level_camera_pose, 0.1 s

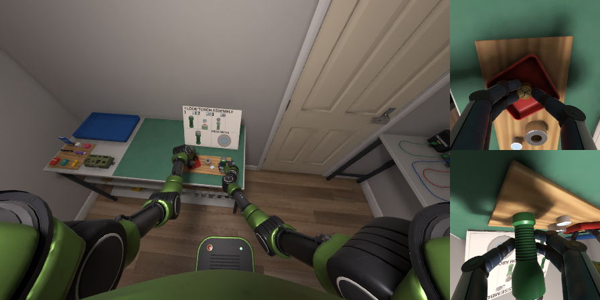R -7 904 517, -40 54 74, -88 0 -48, 24, tips 0 -21 145, 12 21 146, -12 19 146. L -228 927 544, 0 100 -1, 23 1 97, 17, tips 0 18 145, 12 -15 146, -12 -16 147. Camera 959, 0 82 57, 100 0 0
R498726379460554574412500452024t500500500i500500500m500500500 L443732386500600499523501597017t500500500i500500500m500500500

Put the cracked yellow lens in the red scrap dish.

R498726379460554574412500452009t500524490i500477491m500479491 L443730386500600499524501597022t500504500i500496500m500496500
